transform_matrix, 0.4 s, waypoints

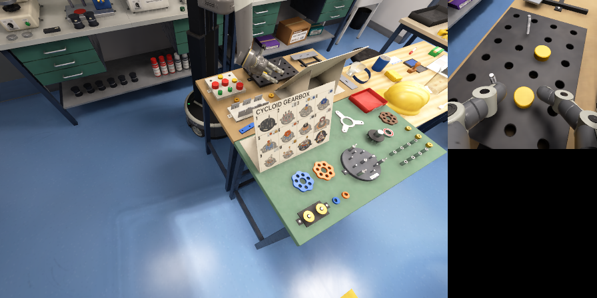R 469 -102 895, 10 79 -61, 99 -12 1, 39, tips 0 -33 176, 30 113 166, 0 29 178, -30 111 168. Base. Camera 852 -1098 1588, -29 45 -84, 81 59 4
matrix: 0.068 0.993 0.100 0.469 0.605 -0.121 0.787 -0.102 0.793 0.007 -0.609 0.895; gripper: 0.039; thumb: 0.000 -0.033 0.176; index: 0.030 0.113 0.166; middle: 0.000 0.029 0.178; ring: -0.030 0.111 0.168
base: 0.000 0.000 0.000

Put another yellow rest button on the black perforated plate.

matrix: -0.255 0.953 -0.166 0.399 0.788 0.304 0.536 -0.165 0.561 0.006 -0.828 0.910; gripper: 0.040; index: 0.030 0.124 0.157; middle: 0.000 0.031 0.178; ring: -0.030 0.123 0.158
